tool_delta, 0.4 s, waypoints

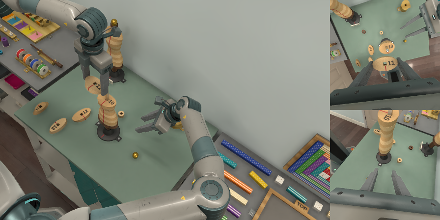R 42 1063 676, -57 80 21, 34 0 94, 48. L -133 856 697, -1 100 -1, 73 0 -68, 83. Base. Camera 1199, 10 81 58, 99 -13 0

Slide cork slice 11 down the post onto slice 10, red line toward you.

R500500500 L538514493500501488489 B499500500
